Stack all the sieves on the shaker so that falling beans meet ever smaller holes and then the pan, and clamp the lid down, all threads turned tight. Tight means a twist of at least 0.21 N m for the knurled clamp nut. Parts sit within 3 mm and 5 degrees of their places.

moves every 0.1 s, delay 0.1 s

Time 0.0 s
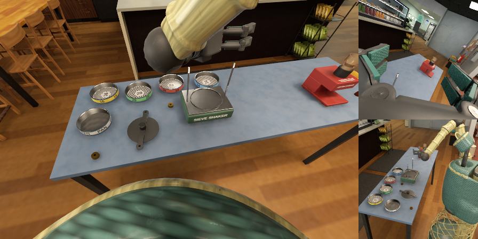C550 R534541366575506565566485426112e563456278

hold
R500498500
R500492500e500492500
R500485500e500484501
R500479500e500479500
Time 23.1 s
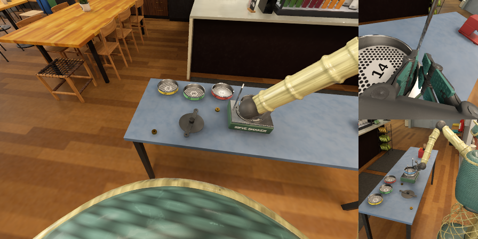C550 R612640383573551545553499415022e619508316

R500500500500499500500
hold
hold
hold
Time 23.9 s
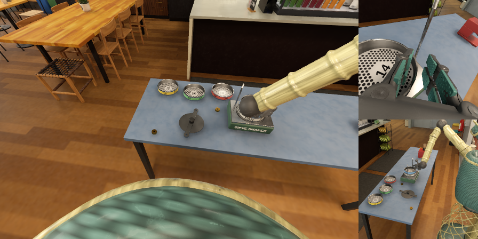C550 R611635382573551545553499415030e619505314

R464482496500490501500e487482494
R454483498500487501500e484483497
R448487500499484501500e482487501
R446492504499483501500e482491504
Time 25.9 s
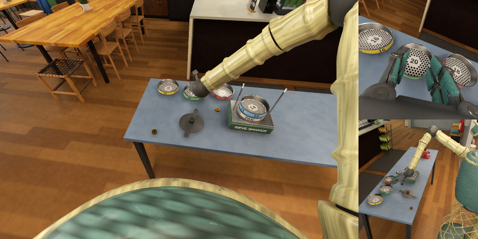C550 R523640436500558582600500500045e584515338

R467510541500486501500
R467512541500486501500e484527515
R468514540500487500500e480528515
R469515538500489500500
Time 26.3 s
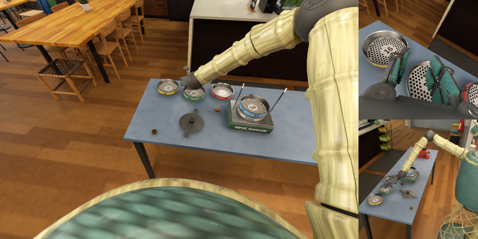C550 R508644454483558580598500520045e576525344

R477515531500492500500
R486513522500495500500
R494507512
R498502504
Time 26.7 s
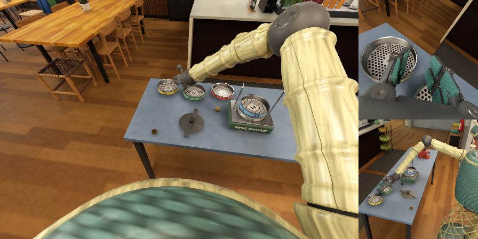C550 R499650465476559577595500530045e568536350

hold
hold
hold
hold
R501501500
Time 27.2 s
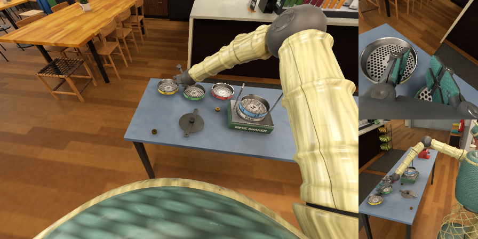C550 R499650466475559577595500531045e568537350

hold
hold
hold
hold
R498504506
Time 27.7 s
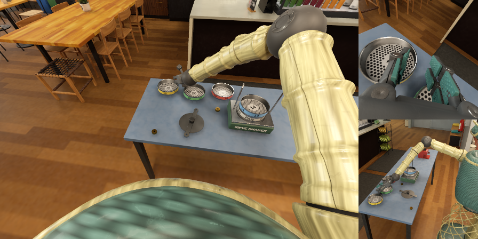C550 R499651466475559577595500531045e568538350

R496508513
R494512518
R493513519500500500492
R494516516
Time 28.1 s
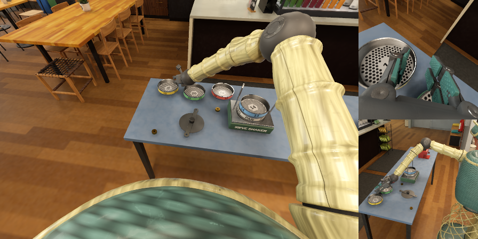C550 R498654471475559577595500531045e565542352

R496517514500500500481
R497518509
R499515504
R499509500
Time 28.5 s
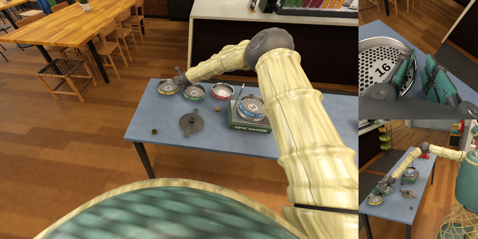C550 R496661477475559577595500531026e559551354

hold
hold
R500500500500500500474
hold
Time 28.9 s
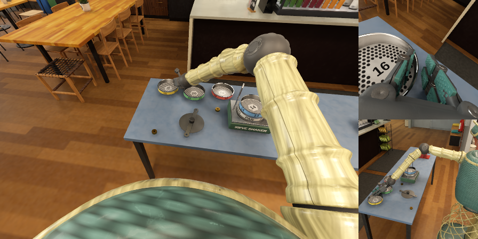C550 R496664477475559577595500531026e560554355

hold
R500499499
hold
hold
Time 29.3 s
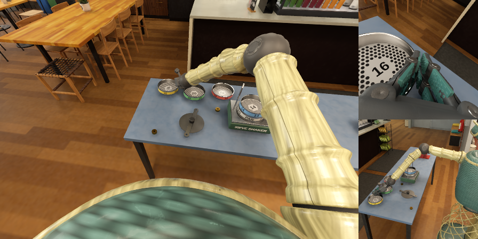C550 R496664477475559577595500531005e560554355

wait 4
R500498499
hold
hold
hold
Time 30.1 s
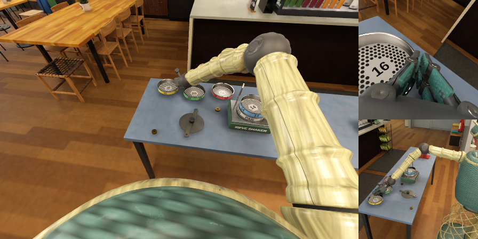C550 R496663477475559577595499531004e560553355

R502488498500501501500e500488498
R507475495500503501500
R515464489500507500500
R523461482500511500500
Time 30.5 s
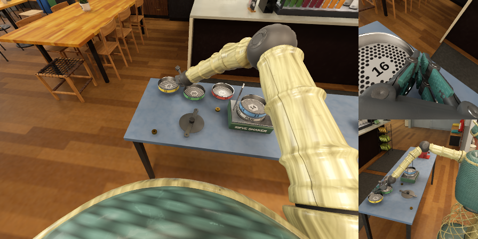C550 R498657476478558578596500527004e560548353

R531464479499515500500e500450485
R537469479499517501500e497453484
R540472479499517500500e498458484
R542474478499517500500e500462483
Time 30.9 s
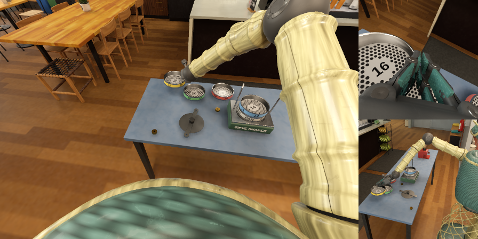C550 R512642467495558581600500506004e561528348

R544475478500516500500e503465483
R544477479500515500500
R544478479499515500500
R543479478499516500500e506473483
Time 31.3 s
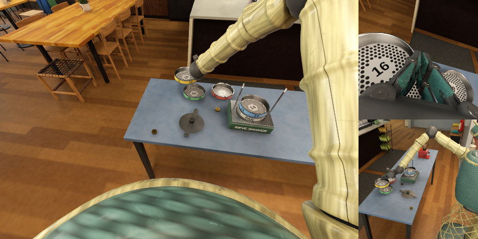C550 R529633458512558580599499485004e563513340

R543480476500516500500e505474483
R543482473500516500500e506476484
R543483472500516500500e508477484
R544483473499517500500e508479484
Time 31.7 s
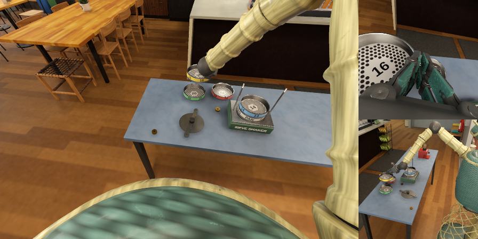C550 R550623446533558574592499460004e566501333

R544481475499516500500e509480483
R544478478500515501500e511481482
R544476481500514501500
R546476483500513500500
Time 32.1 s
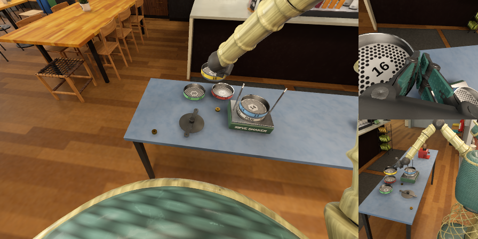C550 R569615436548559565580499441004e570492326

R545477483500512500500
R546478482500512500500e516485482
R545482478500511500500e516485482
R543487473500510500500e518487482
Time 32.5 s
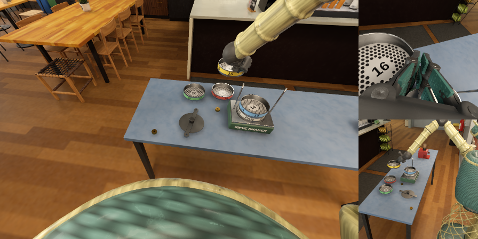C550 R589605428559559555569499427004e577485318

R541495468500509500500e518489483
R537504463500508500500e517492484
R529512460501506500500e515494487
R523518458500505500500e514497491
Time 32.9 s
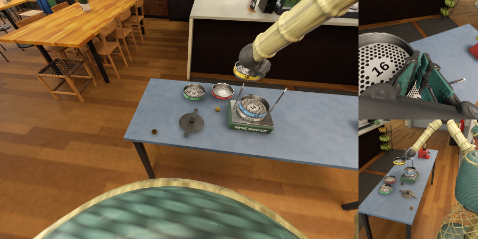C550 R605605413565559547559499420004e585480310

R516524457500503500500e513500495
R511528458500503500500e512503498
R507530459e511506502
R504529462e511508504
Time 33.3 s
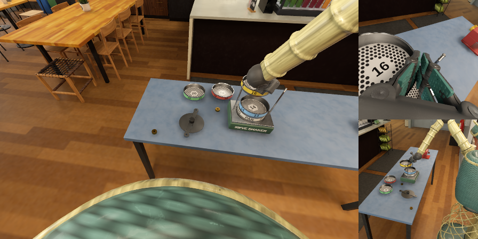C550 R612616394568559545556499417004e591480308

R502524470e509508505
R500517480e506507504
R499508490e504503502
Re502501500
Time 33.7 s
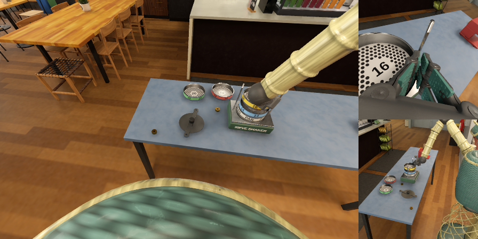C550 R613626383568559544556498417004e594484310

R499499499
hold
R500500500501500501500
R500505500
R501509500
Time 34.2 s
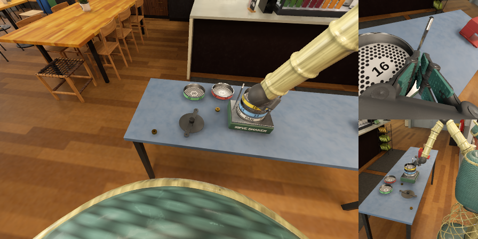C550 R613626382568559544556498417004e595484310

R500511500
R499510500
R499506499
R500502499500500500524
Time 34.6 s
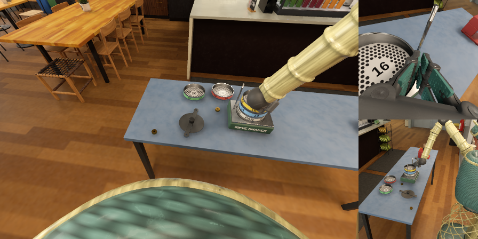C550 R613631382567559544555499417004e596488313

hold
hold
hold
hold
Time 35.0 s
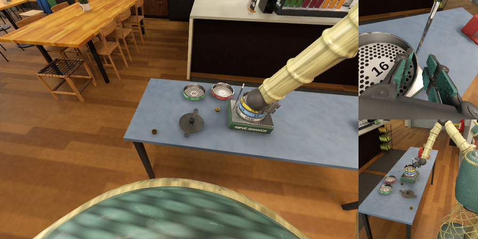C550 R613632382568559544555499417030e596488313

hold
R497489498
R494477498e491482486
R490472502500501500500
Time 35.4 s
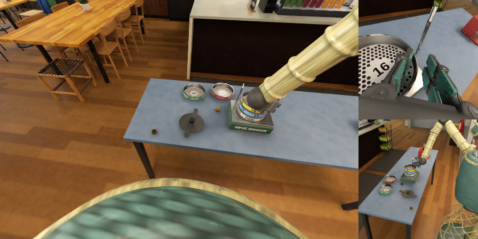C550 R612629382567559544555499417030e596487312

R487472509
R484470521500501501500
R482468530500502501500
R478468536499502501500
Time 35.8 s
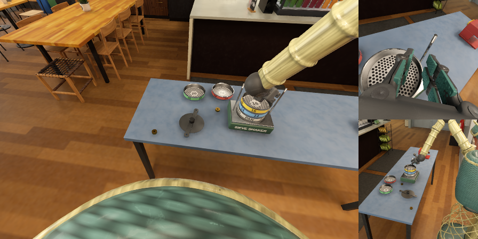C550 R607616388568560543554500416030e590479306

R476473539499502501503
R475481542500502501500
R476489544500503501508
R475499544500503501500e479518526
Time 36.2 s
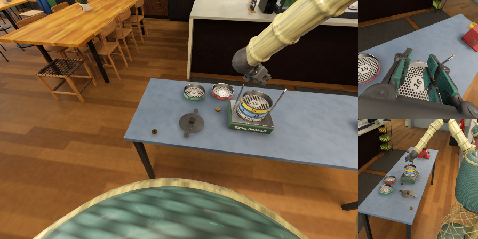C550 R597605406568561540551499414036e582478308

R473507544500503500503
R474517538501502500500
R476526532501501500503
R481536525501501499500
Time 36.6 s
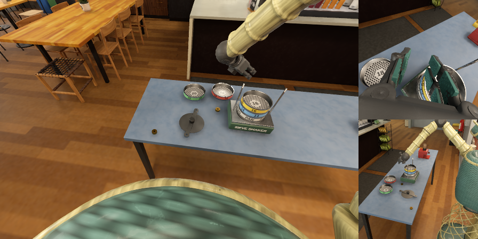C550 R586610424570562536547500412044e574488321

R483544520
R485549515502500499500
R488550511
R490550509501499499500e483538524
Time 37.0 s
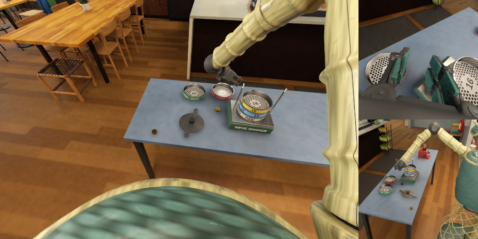C550 R578629432571560536545500411044e566503334

R492548508
R494540506501499499500
R497528504
R500514502
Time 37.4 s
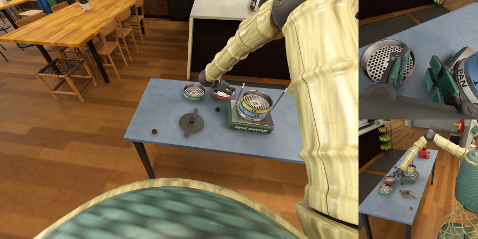C550 R575648436572559537546500411044e560519344

R500504500
hold
hold
R506503503
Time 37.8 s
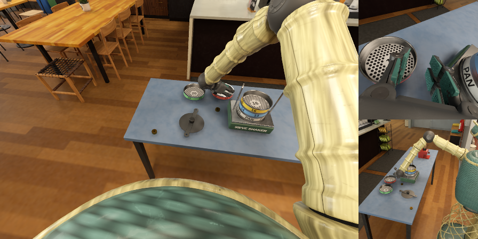C550 R575650436572559538546500411044e560522345

R513508507
R517512509
R517514509500500500493
R515515508
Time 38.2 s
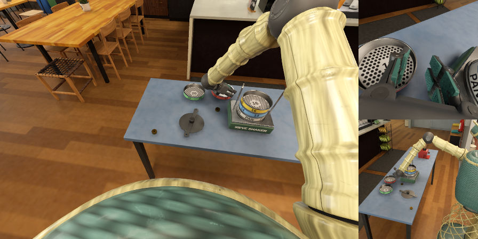C550 R581654439571559537546500411044e562525346

R512517506500500500483
R508517504
R504515502
R501508501
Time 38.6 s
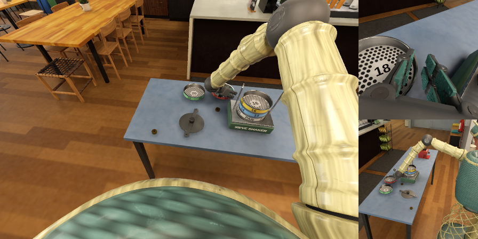C550 R585662441572559537546500411026e565532349

hold
hold
R499500499500499500474
hold
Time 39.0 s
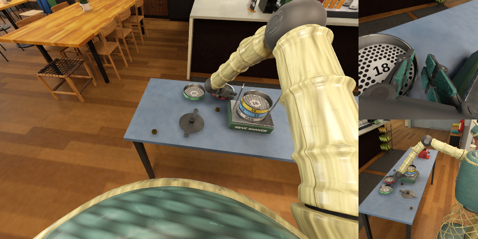C550 R586663442571559538546500411026e565534350

hold
hold
hold
hold
R502488500
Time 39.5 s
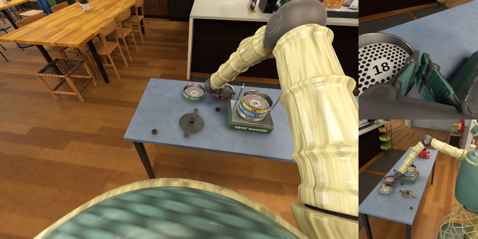C550 R585663442571559538547500412004e565534349

R505476500501501500500e501482494
R509462500501502500500e504473490
R512455498500503500500e509469487
R516452497500504500500e513467484
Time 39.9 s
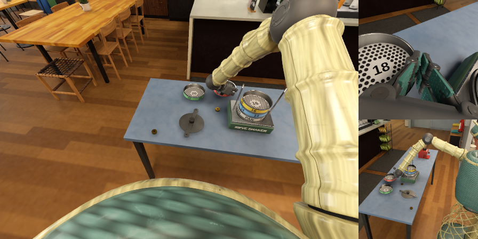C550 R588654442572559537546500411004e566528347

R518453496501504500500e513468483
R520453494501503500500e513467481
R520453490500503500500
R520455486
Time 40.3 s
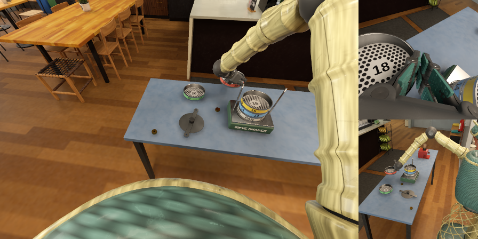C550 R595634439574559533541500409004e572513339

R521457483
R520461476
R518465469
R515471462
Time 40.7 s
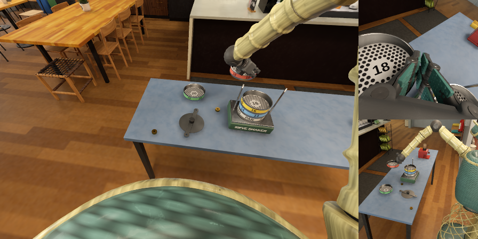C550 R604615432574559532540499408004e579498328

R513477458500501500500e508468469
R510485454500502500500
R507490451500503500500
R505495450
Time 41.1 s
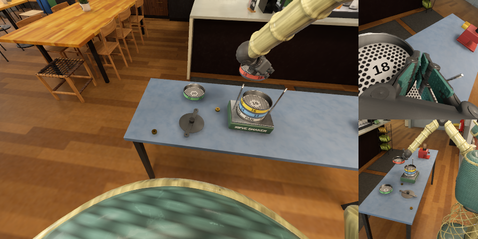C550 R610606414574559532540500408004e583484315

R504499450500500500500
R502507454500496500500
R501514460500493501500
R501519471500490501500
